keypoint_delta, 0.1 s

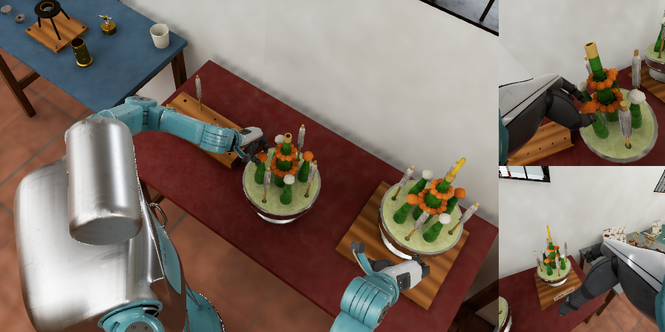R 310 982 352, -3 82 58, 100 0 4, 96, tips 15 -12 123, 21 106 124, 4 106 125. L 47 1222 765, 30 94 -13, -50 5 -86, 11, tips 21 -28 124, 21 -68 126, 5 -40 64. Camera 1533, 1 86 51, 100 -1 0

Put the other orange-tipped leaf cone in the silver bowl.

R500500500t500500500 L499506498506499512495500492t501488497i500510498m500500500
